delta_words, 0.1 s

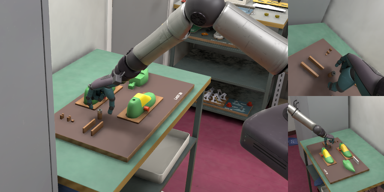R -112 721 1253, -5 100 2, -95 -5 32, 37, tips 15 9 125, 15 79 126, 6 43 74, -10 40 66, -21 39 60. Camera 784, 3 47 88, 100 -6 0

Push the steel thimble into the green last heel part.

R down 6 tipaway 0 close 13t500510500i500491500m500500500r500500501l500500500
